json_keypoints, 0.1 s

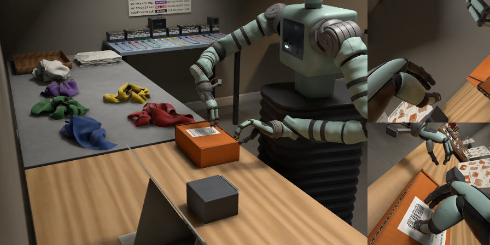R 408 48 109, 0 0 -100, -8 100 0, 36, tips 13 15 105, 18 64 105, 3 64 105. L 358 238 116, 83 19 -53, -53 -6 -85, 16, tips 13 -25 105, 18 -53 105, 3 -53 105. Base. Camera 768 1468 686, -16 -92 -37, -98 18 -2
{"right": {"points": [407.8, 48.4, 229.0, 410.2, 19.9, 109.1, 406.0, 76.2, 108.9], "thumb": [12.8, 15.0, 104.5], "index": [17.8, 64.0, 105.0], "middle": [3.1, 64.2, 105.2]}, "left": {"points": [259.3, 215.7, 180.2, 349.0, 237.0, 101.3, 367.9, 239.1, 131.4], "thumb": [12.5, -24.9, 104.7], "index": [17.7, -52.9, 104.8], "middle": [3.4, -53.1, 105.0]}, "base": [0.0, 0.0, 0.000]}

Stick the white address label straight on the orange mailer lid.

{"right": {"points": [406.5, 47.7, 213.7, 408.6, 19.3, 93.8, 404.3, 75.8, 93.7], "thumb": [12.3, 15.7, 104.1], "index": [17.8, 64.3, 105.6], "middle": [3.1, 64.7, 105.6]}, "left": {"points": [260.8, 218.9, 179.7, 350.4, 240.7, 100.8, 369.3, 242.9, 131.0], "thumb": [12.4, -24.0, 104.7], "index": [17.7, -53.0, 104.8], "middle": [3.4, -53.1, 104.9]}}
